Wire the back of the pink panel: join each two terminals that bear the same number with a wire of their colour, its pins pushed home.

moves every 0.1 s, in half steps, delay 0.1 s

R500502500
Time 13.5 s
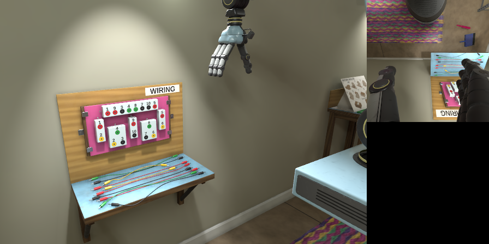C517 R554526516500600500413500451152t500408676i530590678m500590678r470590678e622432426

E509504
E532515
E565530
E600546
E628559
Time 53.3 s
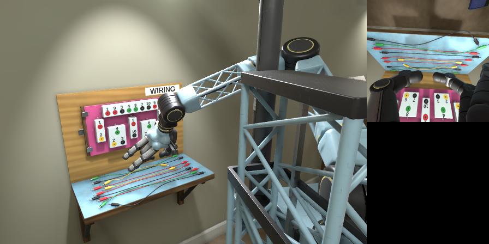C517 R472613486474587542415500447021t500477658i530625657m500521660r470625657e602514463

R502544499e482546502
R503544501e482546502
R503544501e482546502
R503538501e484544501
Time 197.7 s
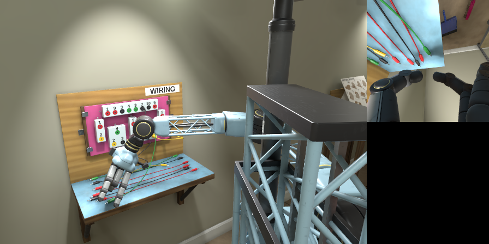C517 R425633465446583486525500403021t500477658i530622659m500521661r470624657e581577476

R503500503500486500500
R506500506500480500500
R506500506500474500500
R506500506500470500500
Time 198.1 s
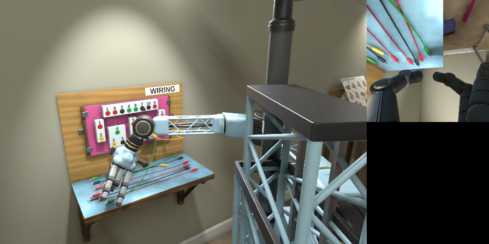C517 R426633466448583482533500406021t500477658i530622659m500521661r470624657e580579476

R506500506500472500500e466534499
R506502506500476500500
R504502504500484500500
R504502502500490500500
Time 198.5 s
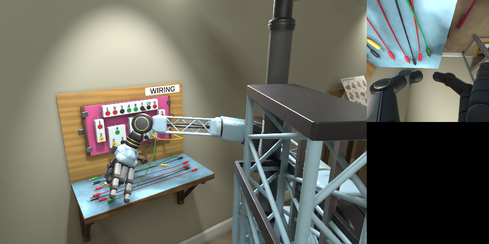C517 R426633467452583472551500414021t500477658i530622659m500521661r470624657e577585476

hold
R501500499500498500500
hold
hold
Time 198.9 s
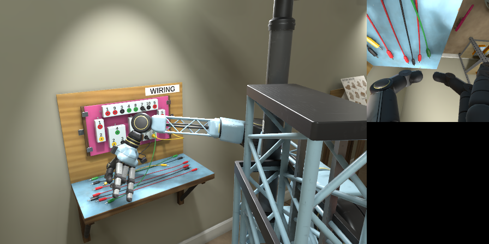C517 R427633467453583469555500416021t500477658i530622659m500521661r470624657e576586476

R503512500
R501524499
R499546496
R497558494500498500500e476536498
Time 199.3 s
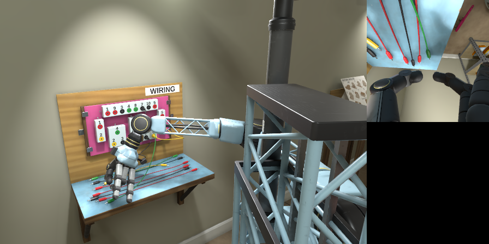C517 R427635467454583469555500416021t500477658i530622659m500521661r470624657e576587476

R497564497e476542498
R499556499
R500544497
R503534497
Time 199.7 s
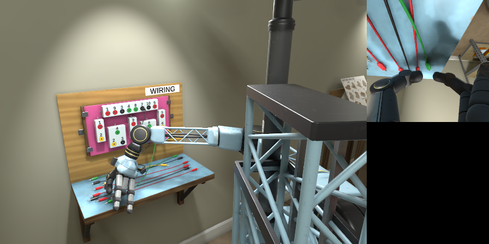C517 R426647466454583469556500417021t500477658i530622659m500521661r470624657e575594476

R503520500
R501512501
R500506500500498500500
hold
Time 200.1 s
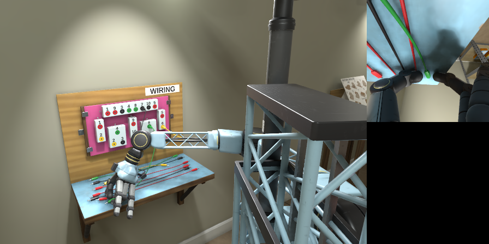C517 R426652466454583469556500417021t500477658i530622659m500521660r470624657e575596476

hold
hold
hold
Ri500502498m500499500
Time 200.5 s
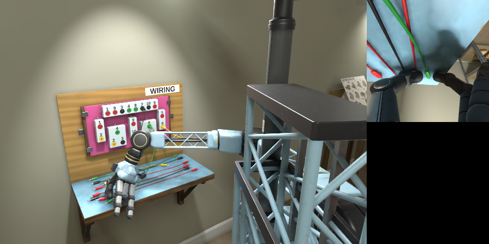C517 R426652466454583469556500417021t500477658i530622659m500521660r470624657e575596476

Rt500503501m500496500
Rt500504500m500495500
Rt500504500i500503497m500495500
Rt500504500m500495500
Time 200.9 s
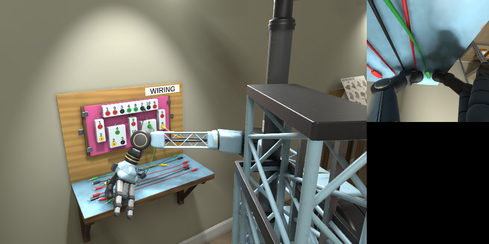C517 R426652466454583469556500417016t500479658i530621660m500518660r470624657e575596476

Rm500495500
Rt500503500m500495500
Rt500503500m500495500
Rt500499500m500499499
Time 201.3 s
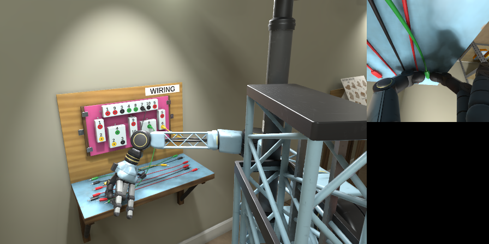C517 R426652466454583469556500417008t500482658i530621661m500513660r470624657e575596476

Rt500506497i500502498m500490494r500496503
Rt500512494i500498501m500481488r500493506
Rt500515492i500495504m500476485r500492506
Ri500494505r500492506
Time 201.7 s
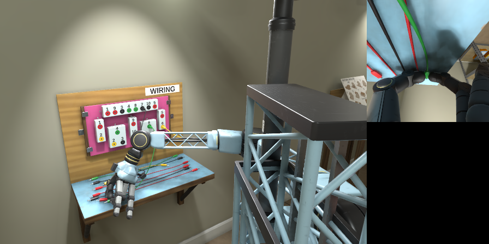C517 R426652466454583469556500417005t500483657i530619662m500511659r470621660e574596476

Rt500516491i500495504m500476484r500492506
Ri500496503r500492505
Rm500475483r500492505
Ri500498501r500492505
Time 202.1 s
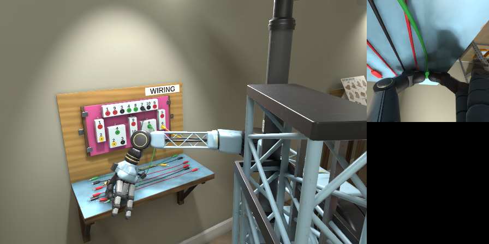C517 R426652466454583469556500417004t500483658i530611668m500511660r470611667e575596476

Ri500498501r500492505
R501502499r500492505
R501494499i500497502r500491504
R503484500t500517490i500496503r500493503
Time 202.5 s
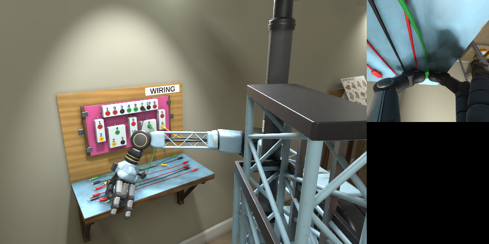C517 R426651466454583469556500417004t500483658i530608670m500511660r470602673e575596476

R506470503t500515491m500477485r500495502e490492498
R510462507t500512494i500498501m500482489r500495502e490488498
R511462509t500508496i500501499m500487493r500495502e493486501
R508468506m500487492r500498501
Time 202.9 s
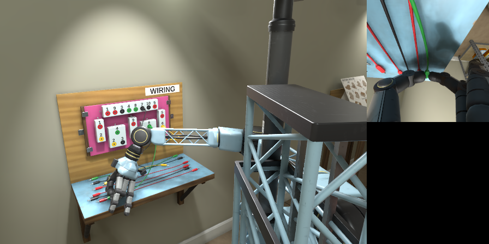C517 R426647467454583468556500417004t500483658i530604673m500511661r470594676e575594477

R506484503i500505497r500501500
Ri500506496
hold
hold
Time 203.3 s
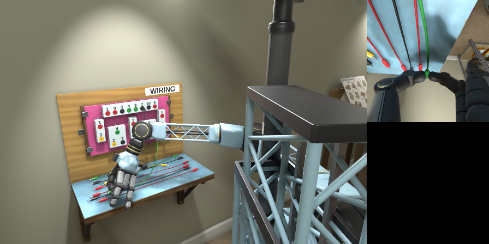C517 R427642468454583468556500417004t500483658i530604673m500511661r470593677e576591477

hold
hold
hold
hold
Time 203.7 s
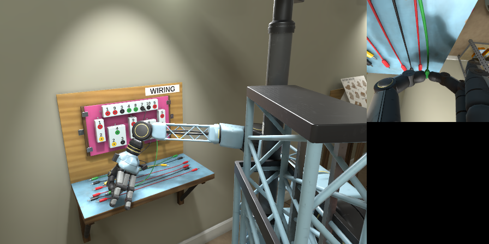C517 R427642468454583468556500417004t500483658i530602674m500511661r470593677e576591477

hold
hold
hold
hold
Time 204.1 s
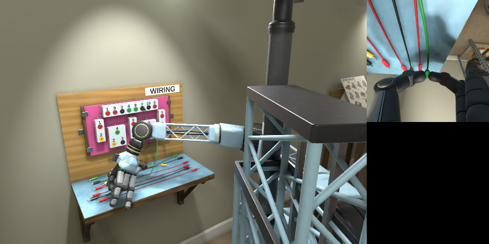C517 R427642468454583468556500417004t500483658i530602674m500511661r470593677e576591477

hold
hold
R506494500499502501500
R511486503494506503500
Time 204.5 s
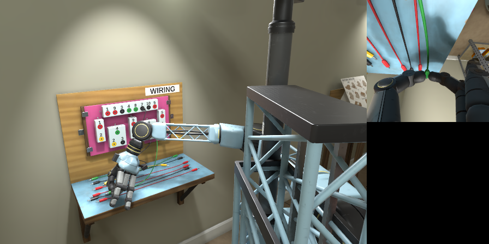C517 R427642468454583468556500417004t500483658i530602674m500511661r470593677e576591477

R520472506490510504500
R527462508486514502500
R537446509480518502500e535502502
R542436512474522505500e540506504
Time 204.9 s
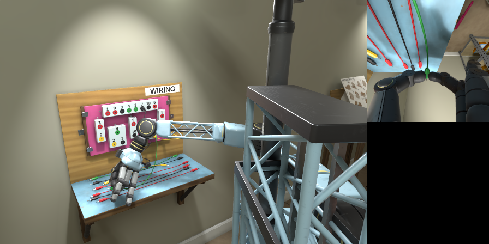C517 R430637469451580466551495414004t500483659i530602674m500511661r470593677e581591477

R546432517473526506500t500510494i500506496m500484491r500501499e552506503
R548428518473526506500t500512493m500482489e551498501
R548432518470526506500t500513492m500480487e550504500
R548428521470526506500t500515491m500478485r500501500e548500498
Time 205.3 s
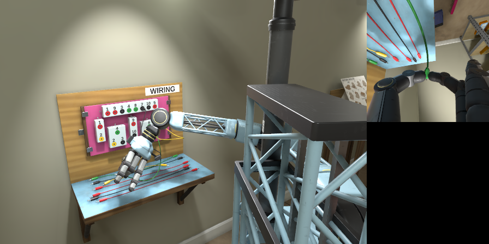C517 R439623472442572463535481408004t500483659i530603674m500511661r470594676e594591478

R545432521470526506500t500516490m500475483e547498497
R545434521470526506500t500517489m500474482e541500497
R543434525470526506500e543502495
R542436526470526506500e540502495
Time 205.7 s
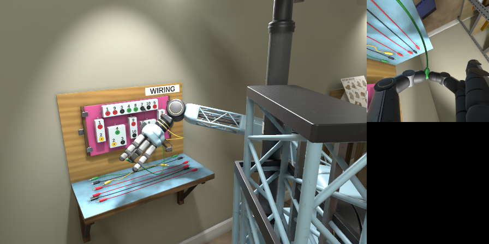C517 R447609476432561461519463409004t500483659i530603673m500511661r470595676e607590477

R539440526472526508500
R536444526473526506500
R535446531473526506500
R530446532472526505500
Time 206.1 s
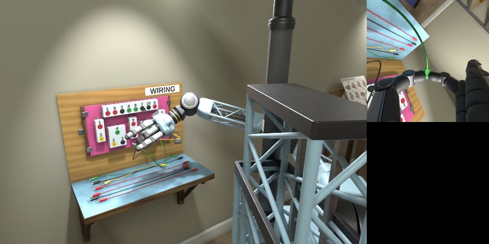C517 R455596482422551464504446416004t500483659i530603673m500511661r470595676e619590475

R529452533470526506500e524494494
R526454536472526508500e520498495
R522458537472526508500
R517460539472526508500
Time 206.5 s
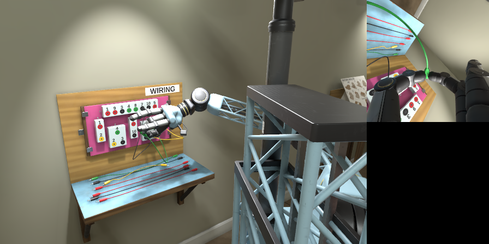C517 R460585489414541470492430429004t500483659i530603673m500511661r470595676e627589473

R513468537473526506500
R510472543473528506500
R506474541472528505500
R502480542470528506500
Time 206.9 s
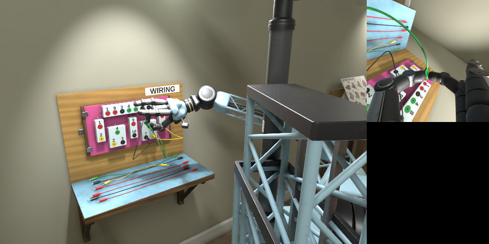C517 R463577497408532479483417447004t500483659i530603673m500511661r470595676e633586471

R497484547473526506500
R493488548473526506500e487474501
R486492549476526506500
R485494551479524507500
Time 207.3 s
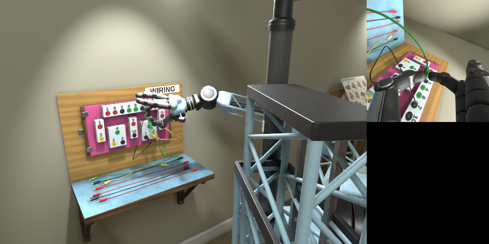C517 R462574507404526491478408469004t500483659i530603673m500511661r470595676e635581470

R479496550483518505500
R478500549486512502500
R478502543493508501500
R482500534
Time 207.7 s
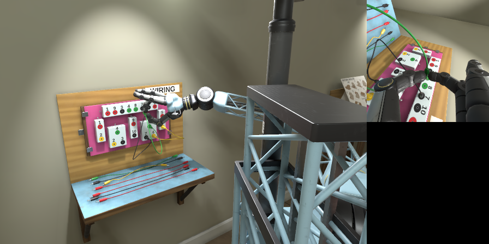C517 R457573518402522501478404484004t500483659i530603673m500511661r470595676e631578471

R487500524500502500500t500515489m500477484r500499500
R494500517t500512492i500504498m500481488r500498501
R497500506t500509494i500503498m500487492r500496502
R501500501i500503498r500498501
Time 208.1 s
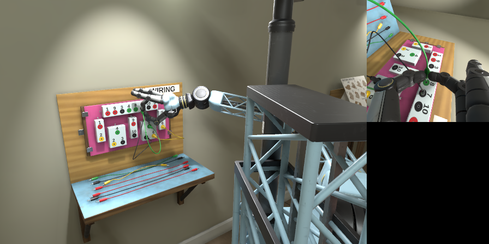C517 R454573523402522502478403486004t500483659i530604673m500511661r470594676e626578472

Rr500501500
Ri500499500m500487493
R503500500
R498500507500498500500
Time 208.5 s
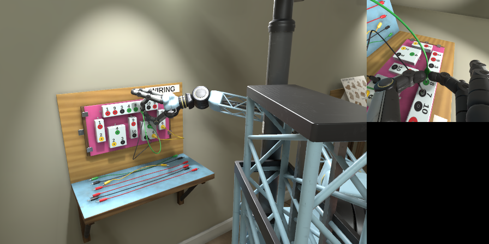C517 R454573524402522502478403486004t500483659i530606672m500511661r470594677e626578472

R494500517497492500500i500496502m500487492
R488502525496486498500
R488504531496484498500t500509495i500495503m500486492r500500499
R489500527497486497500
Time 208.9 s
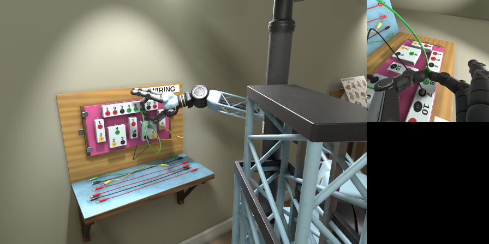C517 R453573527403523497478403486004t500483659i530602673m500511661r470594677e621581474

R492502521497490497500
R490498515i500499500m500485491
R488502514500498500500t500512493m500482489r500501500
R488502511t500513492m500480487
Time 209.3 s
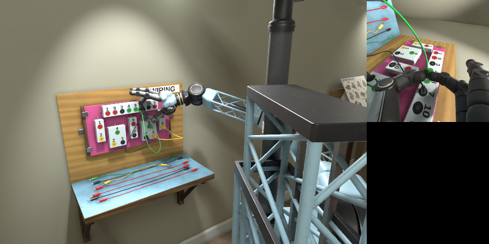C517 R450573531404524489478403487004t500483659i530599675m500510661r470594676e612584476

R490502510t500515491i500498501m500478485
R493502507t500516490i500497501m500476483e469504505
R496500507t500518488m500474481
R497502506i500498501
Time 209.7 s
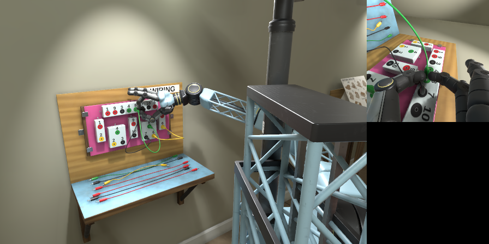C517 R448573532404524488478403486004t500483659i530597676m500510661r470595676e609585476

Ri500499500
Rt500518488
hold
hold
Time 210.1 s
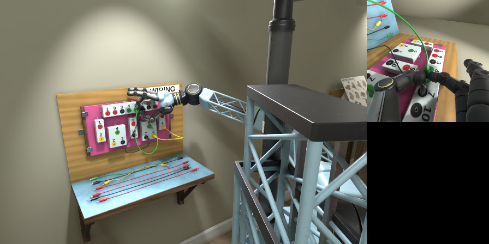C517 R447573533404524489478404486004t500483659i530594676m500510661r470595676e608585477

hold
hold
R504502496
R507502490
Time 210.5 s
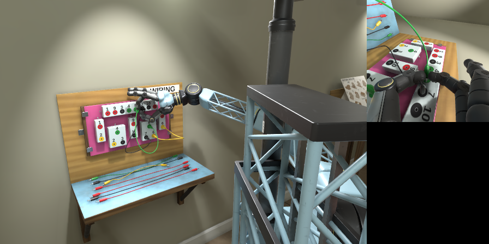C517 R447573533404524489478404486004t500483659i530594676m500510661r470595676e608585477

R515500481t500517489i500499500m500475483r500499500
R519500474t500514492i500497501m500480488r500497501
R522500471t500510494i500496502m500485492r500496502
R520500472t500511494i500499501m500484491r500499501
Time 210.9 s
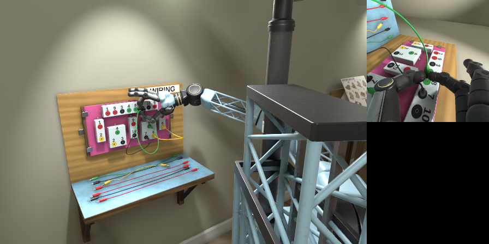C517 R449573530404524489478403486003t500483660i530593676m500510661r470593676e612585476

R516502476t500513492i500501500m500482488r500501500
R512500483t500512492m500483489
R506502492t500510494m500486491
hold
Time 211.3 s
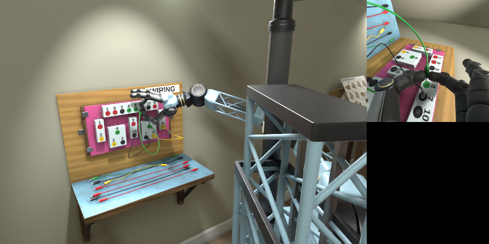C517 R452573525404524489478403486003t500483660i530592677m500510662r470593677e617584475

Ri500501499
Rr500501499
hold
hold
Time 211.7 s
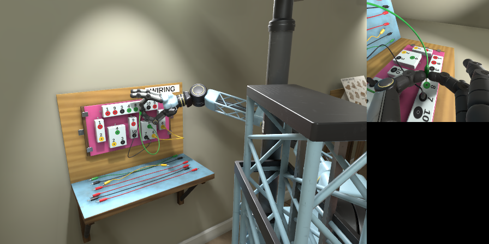C517 R452573525404524489478403486003t500483660i530593677m500510662r470593677e618584475

hold
hold
hold
hold
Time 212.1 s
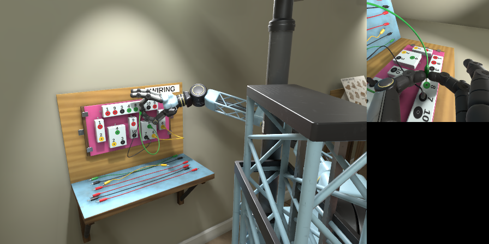C517 R452573525404524489478403486003t500483660i530594676m500510662r470594676e618584475

hold
R504500499
R506500497
R511498495
R523500492
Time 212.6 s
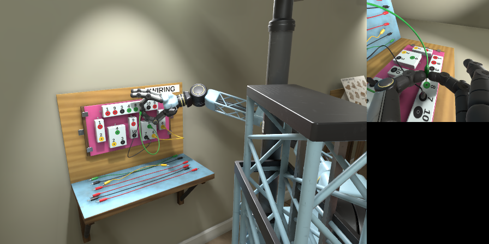C517 R452573525404524489478403486003t500483660i530594676m500510662r470594676e618584475

R534502490
R547504483501498501500
R554506473506494500500
R560508462510490499500e534516492
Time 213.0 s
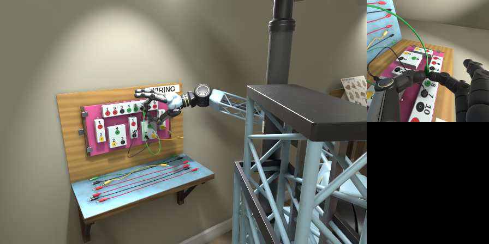C517 R458573523404524489478404486003t500483660i530594676m500510662r470594676e624585473

R556512455514486498500t500512493i500501500m500483490r500501500
R547514447520480498500t500513492m500481488
R537512443526476498500t500515491m500479486
R525514443527474496500t500516489m500476483
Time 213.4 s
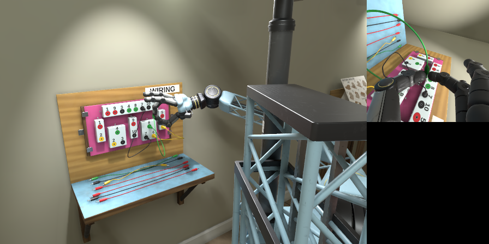C517 R469575514405526483479406474003t500483660i530595676m500510662r470595676e634589471

R518516441528472498500t500518488m500474481
R509520442530472496500m500473481
R501526443530472496500e473506509
R496528446530472496500e463502513
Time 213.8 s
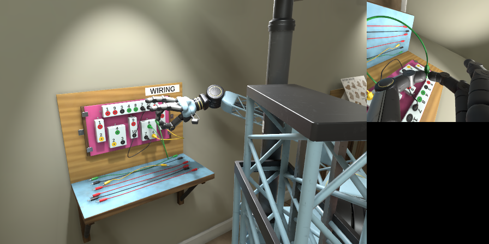C517 R473579502410532472484414452003t500483660i530595676m500510662r470595676e636591470

R491532447528472495500e460500513
R484532449530474496500e456496514
R479540449530474496500e453498514
R474538453530474496500e450492514
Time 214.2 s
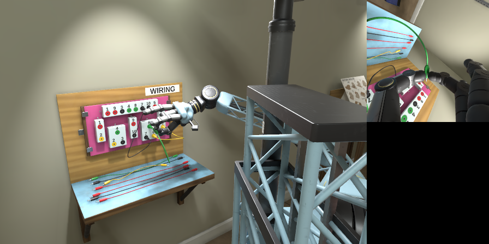C517 R471585491417541464492426433003t500483660i530595676m500510662r470595676e632593472

R470542454528474495500e443492516
R464546457528474495500
R459548457528474498500
R456554459530474496500
